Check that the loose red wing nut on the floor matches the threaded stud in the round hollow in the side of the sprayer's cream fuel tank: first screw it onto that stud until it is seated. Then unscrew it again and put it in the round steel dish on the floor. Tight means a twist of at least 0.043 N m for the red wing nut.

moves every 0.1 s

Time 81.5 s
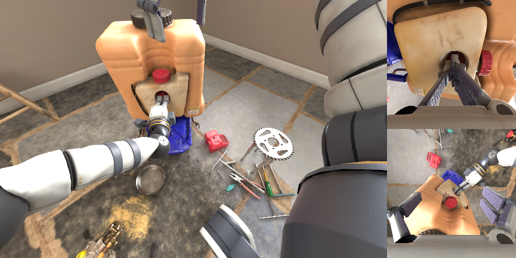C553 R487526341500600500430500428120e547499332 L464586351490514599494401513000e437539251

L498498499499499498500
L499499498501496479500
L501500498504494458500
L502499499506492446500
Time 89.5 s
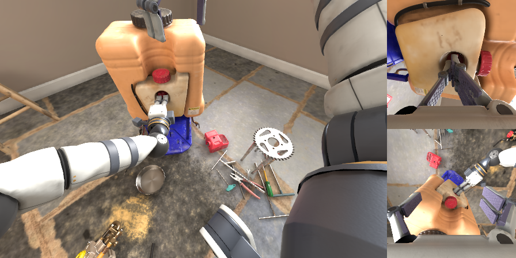C553 R487526341500600500430500428120e547499332 L463586351490516598495401516000e437536251

hold
hold
L501499499501496478500
L502499499503492455500
L502499499504490444500e487530487
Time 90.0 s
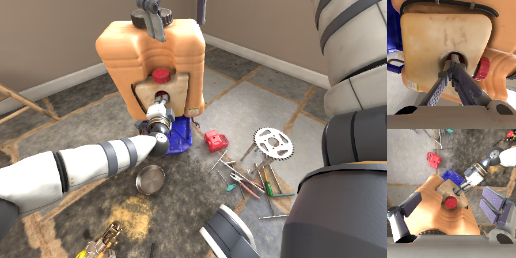C553 R487526341500600500430500428120e547499332 L464586351489517598466407513000e435540249

L502499499505490444500
L502498499506490444500
L502498499507489444500
L501497500507489444500e502535485
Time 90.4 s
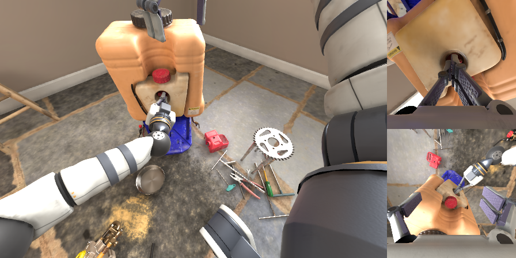C553 R487526341500600500430500428120e547499332 L465585351489519598408460497000e432552244

L500497500506489444500
L499498500506490444500
L499498501507490444500e512532485
L499498501507489444500
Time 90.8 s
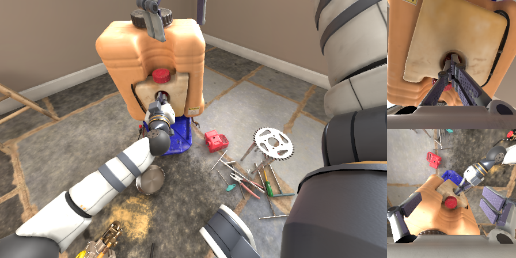C553 R487526341500600500430500428120e547498332 L464584351489519598409538482000e435565238

L499498501507489444500
L498498501506489444500e522527487
L498499501506489444500
L498499500507489444500
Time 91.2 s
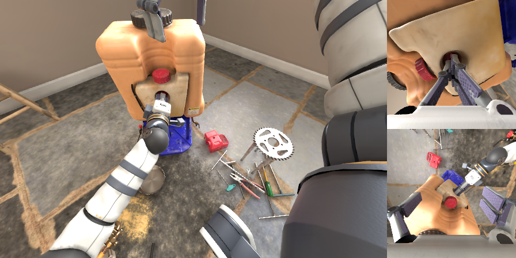C553 R487526341500600500430500428120e547499332 L464583351489520597467592478000e443576233

L498500500507490448500
L498500502504494467500
L499500504501498491500
L501499503498503520500e495494505
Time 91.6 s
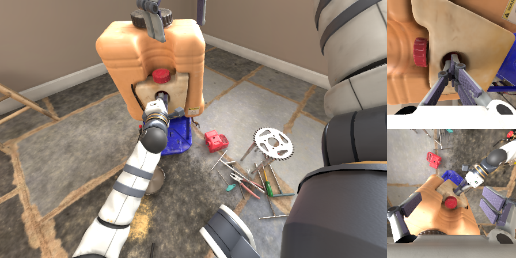C553 R487526341500600500430500428120e547499332 L463583352490519598517597483000e450580231

L502499502496508543500
L503500502495511556500
L503501502495512558500
L503501502494511558500e479475512
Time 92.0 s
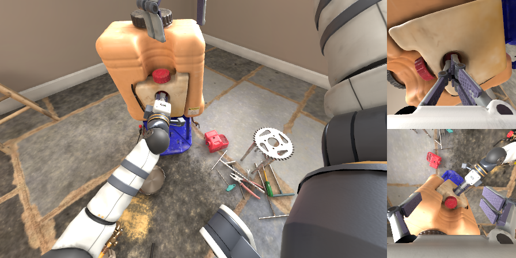C553 R487526341500600500430500428120e547499332 L464583352489518598451585478000e441574235

L503502502494511558500
L502503501493511558500
L501503501493512559500
L499503501493511559500e489468514
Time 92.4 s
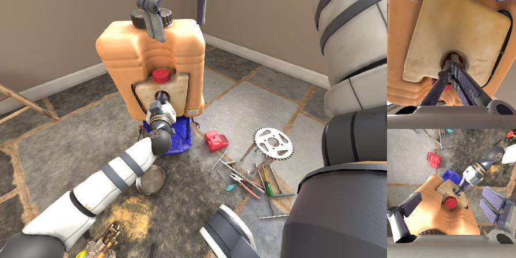C553 R487526341500600500430500428120e547499332 L465584352489518598403521485000e434562240

L499503501493511558500
L499503501493511558500
L498503502494511558500e501467515
L497502502494510558500
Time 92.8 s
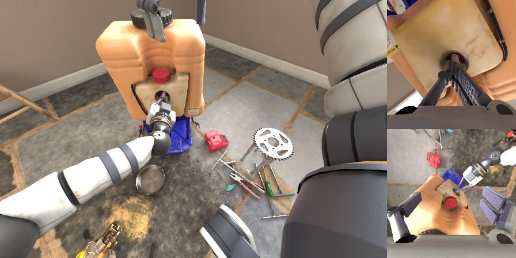C553 R487526341500600500430500428120e547499332 L465585352490517598417444501000e433550246

L496502502494510558500e507469513
L495501502493510558500e510469513
L494501502494509554500
L495500502496506536500
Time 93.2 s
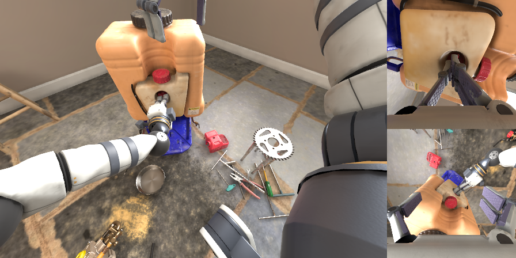C553 R487526341500600500430500428120e547499332 L464586352490518598481403515000e436538251

hold
L497499502499500504500
hold
hold
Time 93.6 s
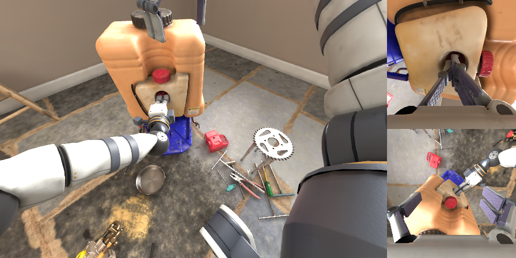C553 R487526341500600500430500428120e547499332 L464586352490518598495402518000e437535252

L498499500
L498499498501499497500
L500499498503495477500
L502500498505491455500
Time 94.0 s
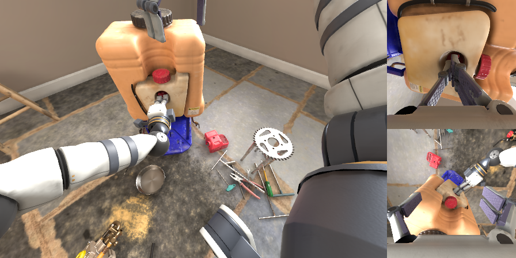C553 R487526341500600500430500428120e547499332 L464586351489518598473405515000e436537251

L502499498506489442500e486534486
L502498499507489440500
L501498499507489439500
L501498500507489440500e498536483
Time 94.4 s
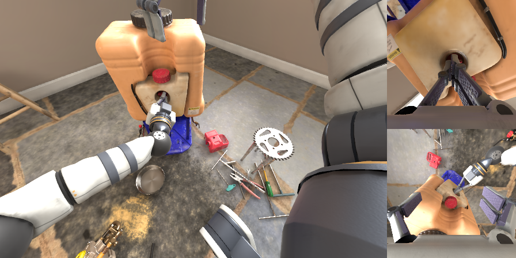C553 R487526341500600500430500428120e547499332 L465585351489518598410457498000e432550245

L500497500507489440500
L499497500507489440500
L500497500507489440500
L499498500507489440500e514534484
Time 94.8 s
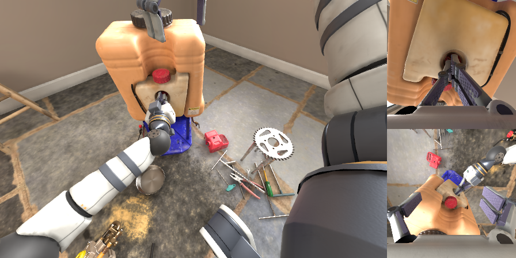C553 R487526341500600500430500428120e547499332 L465584351489519598410540482000e434563239

L499498501507489440500
L498498501507488440500
L498498501507488440500e526528487
L497499501506489444500
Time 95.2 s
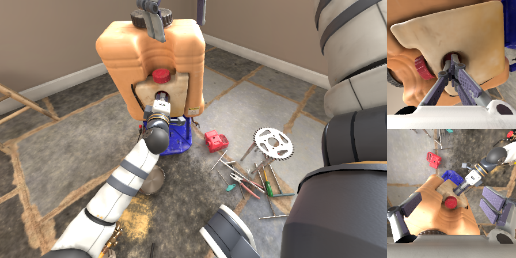C553 R487526341500600500430500428120e547499332 L464583352489519597475594478000e442575234

L498500503504493464500
L499500504502498490500
L502500502499504522500
L503500502496509546500e483484509
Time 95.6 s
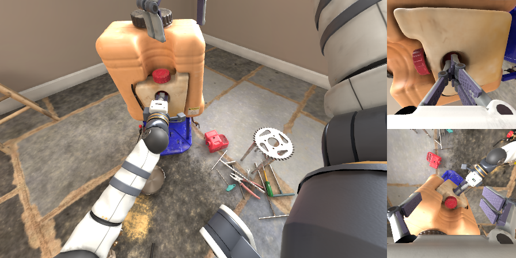C553 R487526341500600500430500428120e547499332 L463583352489519598477595479000e445577233

L503501502494511558500
L503501502494512561500
L503502502493513562500
L502503502493513562500e484468515
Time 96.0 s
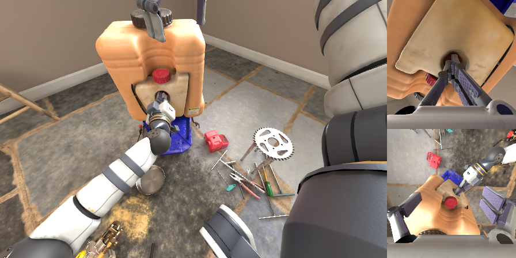C553 R487526341500600500430500428120e547499332 L465583352489518598412544482000e436567238

L501504502493512561500
L500504502493511561500
L499504502493511562500
L497503502493511561500e499466515
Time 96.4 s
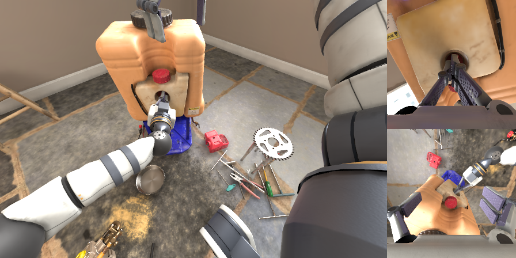C553 R487526341500600500430500428120e547499332 L465585352489517598408462496000e433554244

L496503502493511561500
L496502502493511562500
L496502503493511562500e510466514
L494501502493510558500e509473511
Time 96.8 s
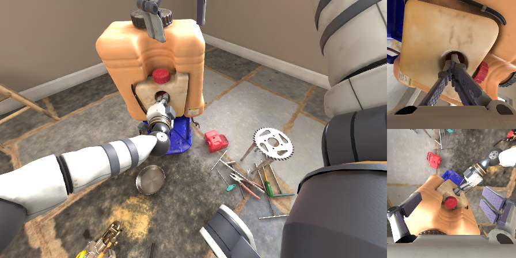C553 R487526341500600500430500428120e547499332 L464586352490517598468406513000e435541249

L496501500495506538500e504486505
L498501498498502516500e499497500
L499501498
hold
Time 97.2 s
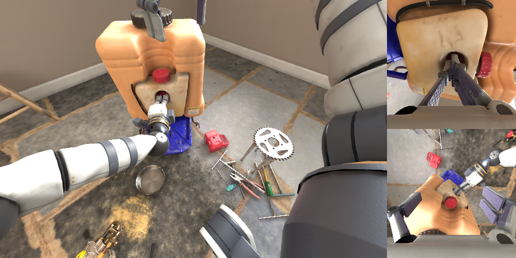C553 R487526341500600500430500428120e547498332 L464586351490517598491402516000e436538250

hold
L499499500500500501514
L499499500500500501512
hold
hold
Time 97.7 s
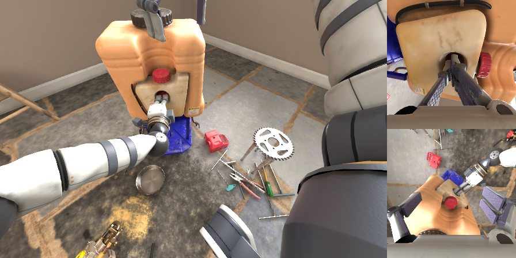C553 R487526341500600500430500428120e547498332 L463585351489517598491402516004e436538250

hold
hold
L500501500501500499500
L500499500510499493500
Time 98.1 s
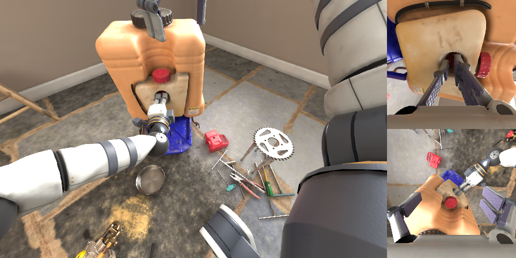C553 R487526341500600500430500428120e547498332 L463585351489516598490402515012e436538250

L499497501519499488500
L499497501516499490500
hold
L501499500502500499500
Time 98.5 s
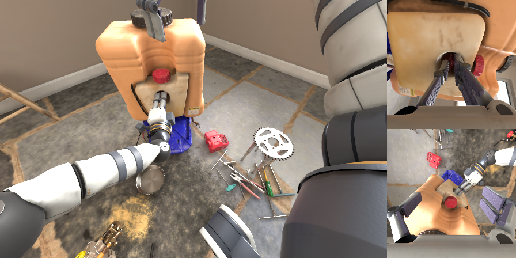C553 R487526341500600500430500428120e547498332 L463584351489500599479402498012e437546249

L500500500
hold
hold
L500500501499500506500
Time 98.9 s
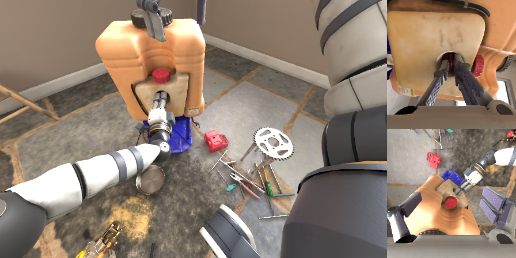C553 R487526341500600500430500428120e547498332 L463585351489500599480402497012e437547249

L500500501499500511500
L500500502499500509500
L500500502
L500500503
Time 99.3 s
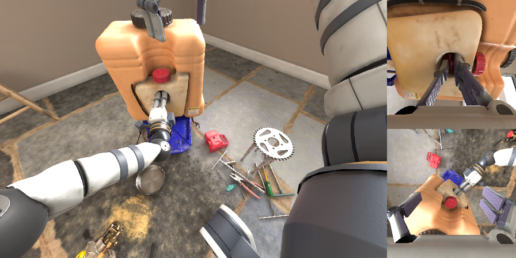C553 R487526341500600500430500428120e547498332 L463584352489500599490401499012e438545250

L500500503500500500488
hold
hold
hold
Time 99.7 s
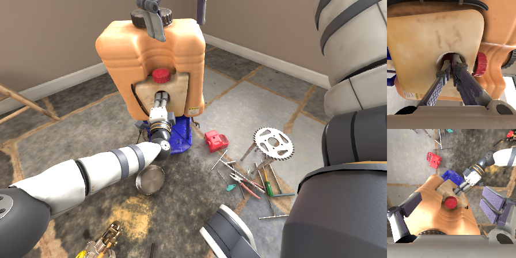C553 R487526341500600500430500428120e547498331 L463585353489500599490401499005e439546250

hold
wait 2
L499499501500500503500
L499499501500500507500e500501499
L499499501500500509500
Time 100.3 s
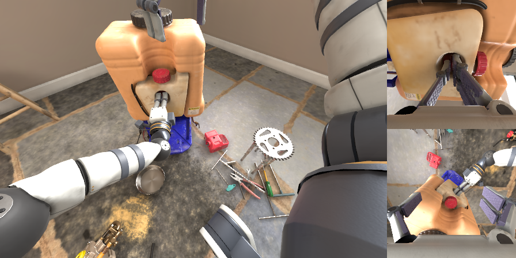C553 R487526341500600500430500428120e547498332 L463585353490500599494400499004e439546250

L499498500500500509500
L499498500500500506500
hold
hold
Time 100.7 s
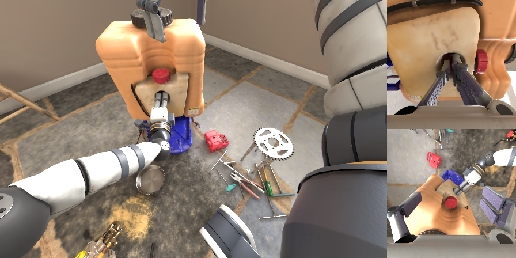C553 R487526341500600500430500428120e547499331 L463585353490500599501400500005e439545250

L499499500501500502514
L499499500501500502506
hold
hold
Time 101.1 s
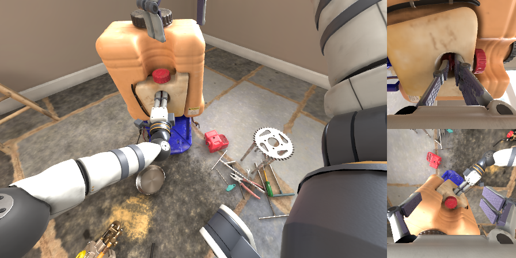C553 R487526341500600500430500428120e547499332 L463584353490499599502400499018e439545250

L499501501
L499501500500500499500
L500500500500499497500
hold
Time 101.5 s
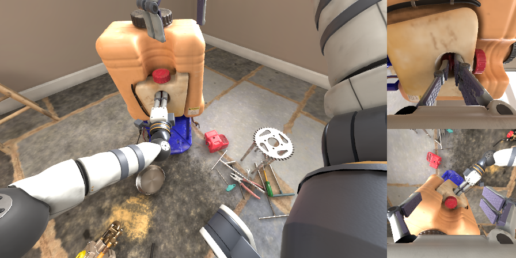C553 R487526341500600500430500428120e547499332 L463584353489499599499400499011e439545250

L500501500500500499500
hold
hold
L500501501
L500501502500500500488
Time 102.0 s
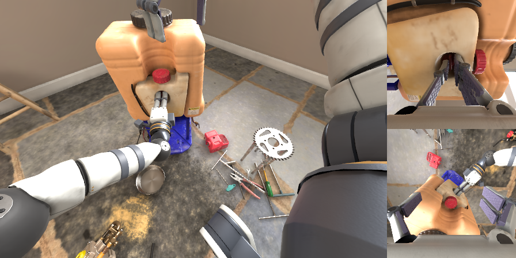C553 R487526341500600500430500428120e547499332 L463585353489499599499400499011e439546250

hold
hold
hold
hold
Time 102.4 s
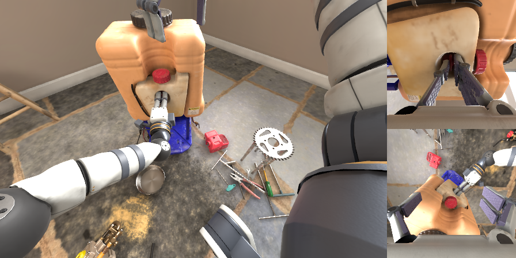C553 R487526341500600500430500428120e547499332 L463585353490499599499400499007e439546250

L499499501
L499498501500500499500
L499498501501500494500
L499498501501500489500
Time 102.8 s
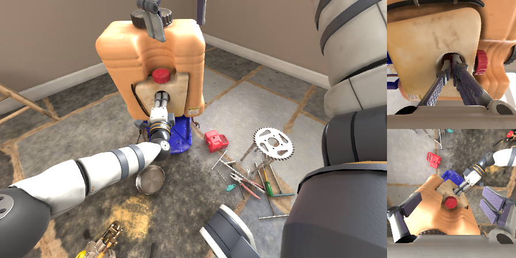C553 R487526341500600500430500428120e547499332 L463585353490500599496400499004e439546250

L499498501502500485500
L499499500502499484500
L499498500503499484500
L499499500502500485500
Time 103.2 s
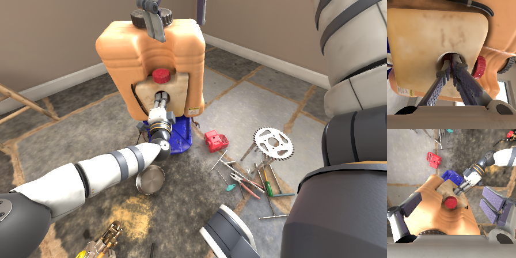C553 R487526341500600500430500428120e547499332 L463585353490500599475403497004e438548249

L499498500502500490500
hold
hold
L499498500500499499514
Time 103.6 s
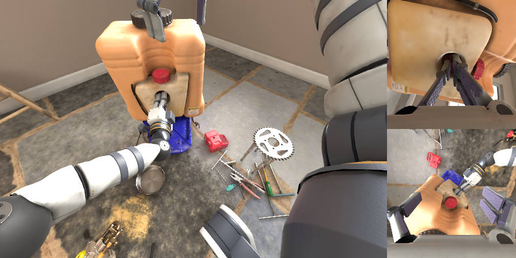C553 R487526341500600500430500428120e547499331 L463585353490500599467406496004e437549248

L499498500500499499506
hold
hold
L500500501
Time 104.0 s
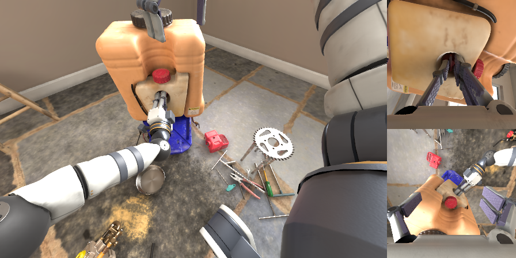C553 R487526341500600500430500428120e547499332 L463585353489500599466406496015e437549248

hold
L500500500499500500500
L501502498490500499500
L502503495482500501488
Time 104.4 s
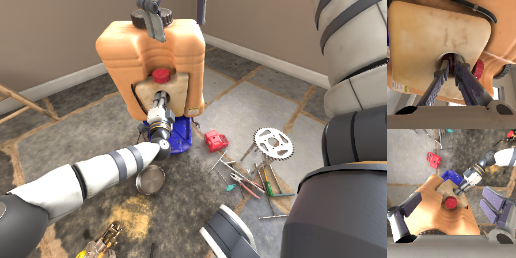C553 R487526341500600500430500428120e547499332 L463585352489505599465406501012e436547248

L502504495484502514500e493474503
L501503498491505526500e501480505
L500501500496504521500
L499500501
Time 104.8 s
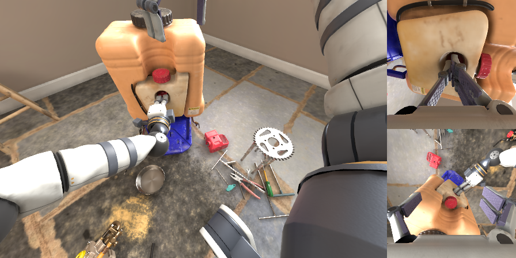C553 R487526341500600500430500428120e547499332 L463586351489517598490402516000e435538250

L500500502
L500500503500500496500
L502500502502496477500
L503499502505491455500
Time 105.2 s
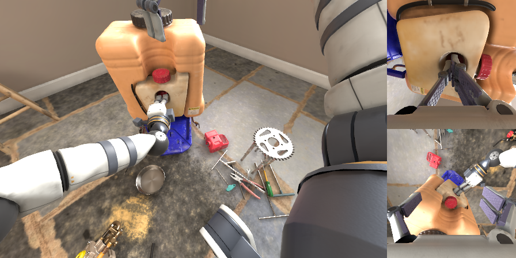C553 R487526341500600500430500428120e547498332 L464585352490518598479403516000e435539250

L503499502506489441500e493534487
L502499502506489438500
L501498502506489438500
L500498502507488439500e503536485
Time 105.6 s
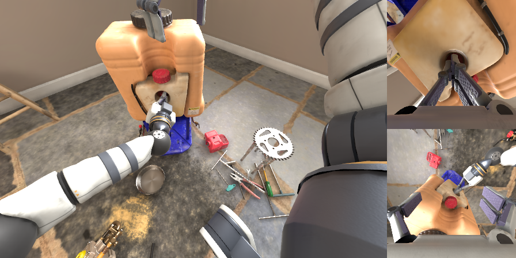C553 R487526341500600500430500428120e547499332 L465585352489518598413450500000e433552244

L499498502507488439500
L499498502506489439500
L498498503506489439500e514532486
L498498503506488439500
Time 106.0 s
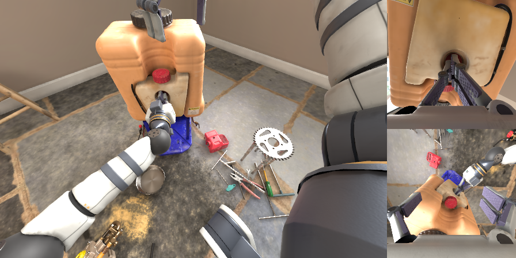C553 R487526341500600500430500428120e547499332 L465584352489518598407533484000e436566239

L497499503506488438500
L497499503507489439500e525526488
L497500503507489439500
L498500502506489443500
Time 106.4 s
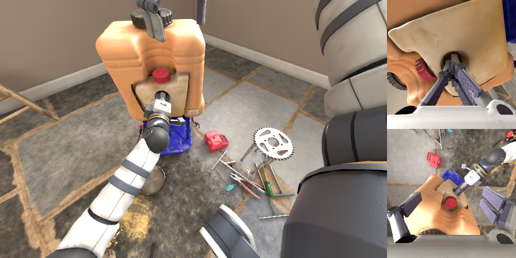C553 R487526341500600500430500428120e547499332 L463583352489518598468592479000e445577233

L499500500504493462500
L500500498502497484500
hold
hold
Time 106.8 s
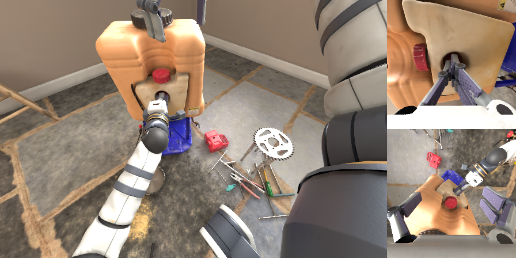C553 R487526341500600500430500428120e547499332 L463583352489519598501598481000e450580231

hold
hold
L502500499498504522500e491495502
L503501498495509545500
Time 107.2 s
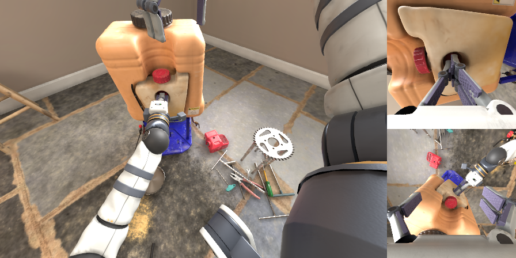C553 R487526341500600500430500428120e547499332 L464583351489518598481596480000e449580232

L503502498494511556500e473481509
L501502499494511557500
L501502500494511557500
L501502500494510557500e481472513
